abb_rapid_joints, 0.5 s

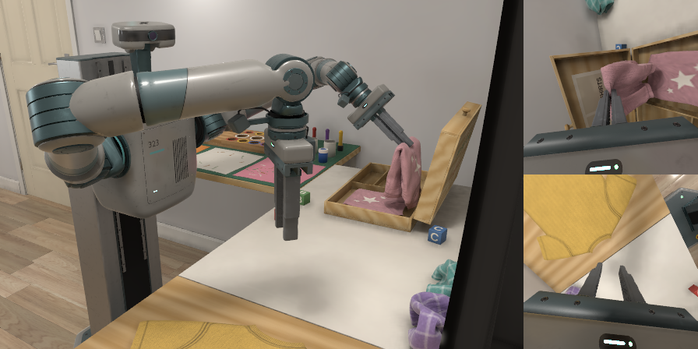R joints 123 37 -107 86 -65 95 1, 634 -253 192, 0 0 -100, -71 71 0, 40. L joints 123 59 -106 118 -113 68 -25, 688 329 207, 76 0 -65, -65 0 -76, 5. Torso joints 466. Base. Camera 980 -897 549, -49 80 -33, 85 52 -1
T_ROB_R: MoveAbsJ [122.6,37.4,-106.8,86.3,-64.9,95.3,1.2], vmax, fine, tool0;
T_ROB_R: g_MoveTo 40.1;
T_ROB_L: MoveAbsJ [123.0,59.5,-106.3,118.2,-113.2,68.2,-25.3], vmax, fine, tool0;
T_ROB_L: g_MoveTo 5.0;
Set_torso [465.7];
Set_base [0.0,0.0,0.0];

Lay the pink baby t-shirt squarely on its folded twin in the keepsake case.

T_ROB_L: MoveAbsJ [118.8,61.4,-107.0,122.1,-122.1,65.8,-20.2], vmax, fine, tool0;
T_ROB_L: g_MoveTo 4.5;
